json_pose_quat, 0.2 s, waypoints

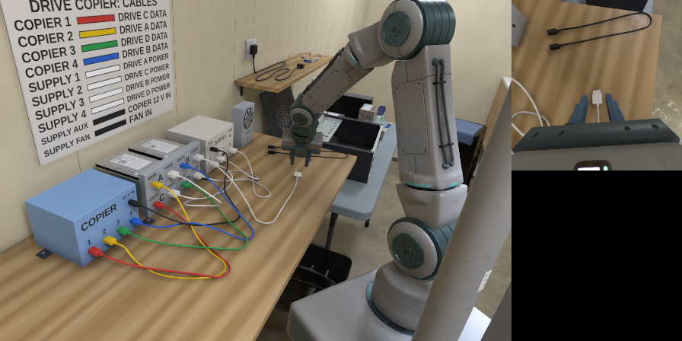R 551 -59 59, 37 -29 -88, -62 -78 0, 33. Base. Camera -248 565 548, 76 -45 -47, -48 -88 6
{"arm": {"position": [0.551, -0.059, 0.059], "rotation": [0.081, 0.917, -0.318, 0.227], "gripper": 0.033}, "base": [0.000, 0.000, 0.000]}

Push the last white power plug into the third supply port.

{"arm": {"position": [0.551, -0.059, 0.046]}}
